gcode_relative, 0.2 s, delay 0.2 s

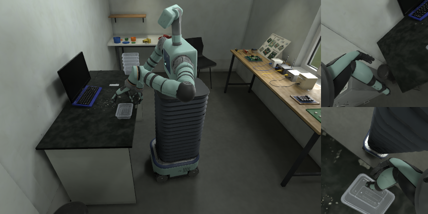R 342 -48 80, 71 -23 -67, -63 21 -74, 22, tips 13 22 105, 18 56 105, 3 56 105. L 420 302 302, 0 0 -100, -100 0 0, 81, tips 13 10 103, 18 -89 104, 3 -90 105. Base. Camera 388 1199 881, -17 -80 -57, -98 20 0

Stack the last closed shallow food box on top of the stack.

T1 G91 G1 X0.5 Y17.4 Z-3.8 A-0.1 B-0.1 C2.1 S22.2
